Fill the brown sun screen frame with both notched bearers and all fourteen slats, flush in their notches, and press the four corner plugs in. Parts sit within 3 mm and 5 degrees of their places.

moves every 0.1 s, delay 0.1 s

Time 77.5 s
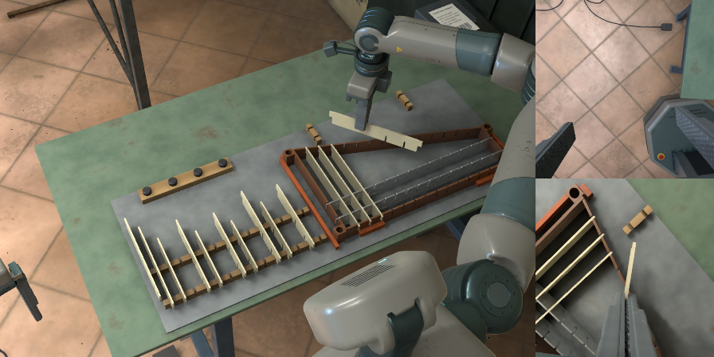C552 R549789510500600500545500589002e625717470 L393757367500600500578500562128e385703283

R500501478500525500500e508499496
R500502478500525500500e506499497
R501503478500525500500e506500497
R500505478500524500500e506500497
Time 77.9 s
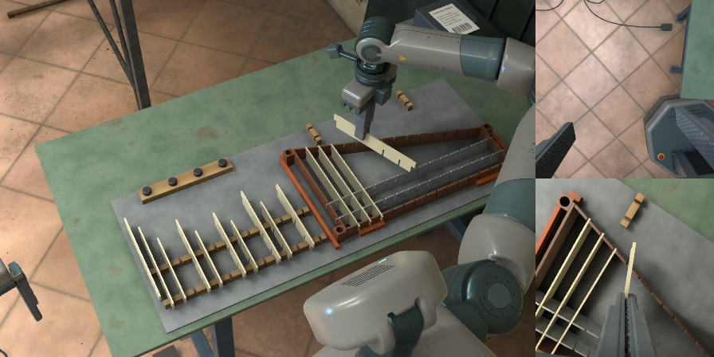C552 R549790503500600500567500574002e628718469 L393757367500600500578500562128e385703283

R500506479500523500500
R500509481499521500500
R500512484499518500500
R501514489499512500500
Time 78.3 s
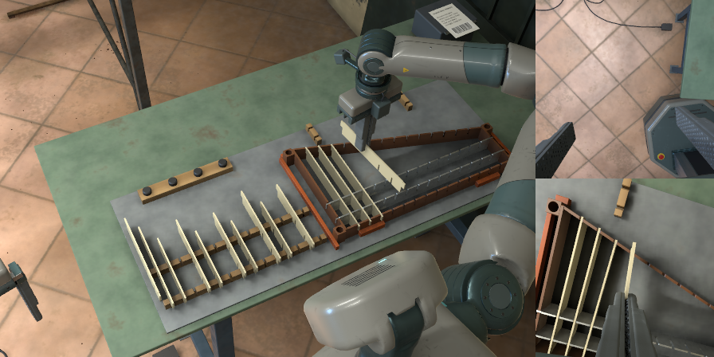C552 R549792497500600500584500554002e630718468 L393757367500600500578500562128e385703283

R501515493500507500500
R501511496
hold
hold
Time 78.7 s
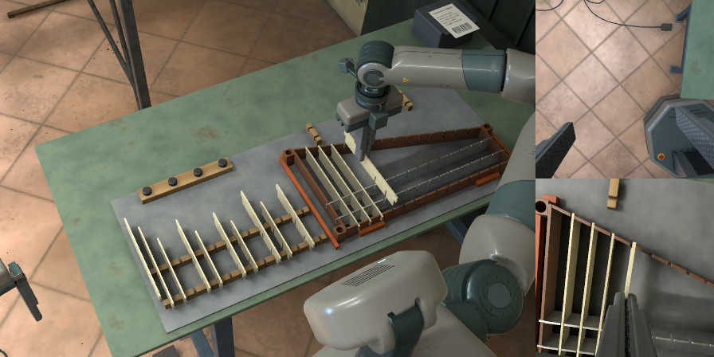C552 R550796494500600500589500545002e630720468 L393757367500600500578500562128e385703283

hold
hold
R500500499
R500501499
R500503499
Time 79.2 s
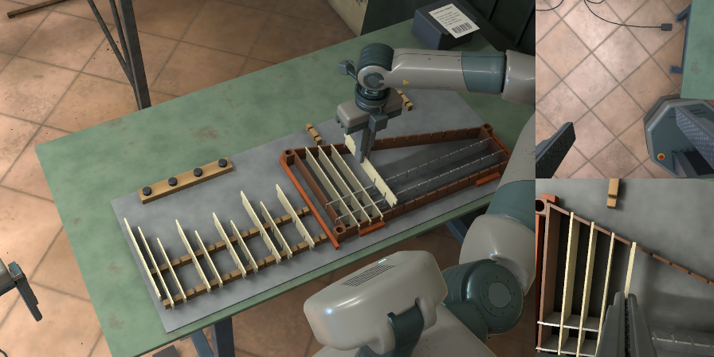C552 R550798494500600500590500545002e630720468 L393757367500600500578500562128e385703283

R500505499
R500508499
R500510499
R500511499
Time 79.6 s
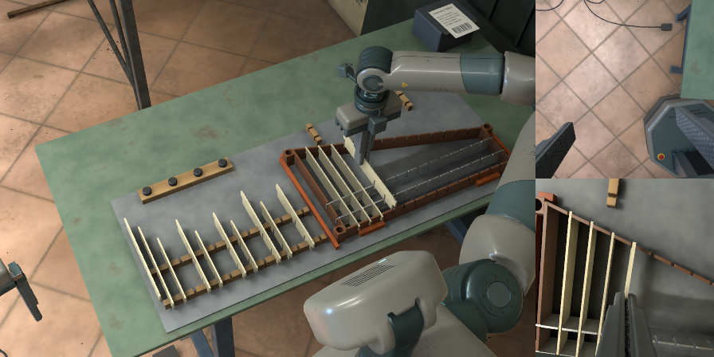C552 R549800494500600500590500545002e630721468 L393757367500600500578500562128e385703283

R500510499
R501509499
R501508499
R501508499
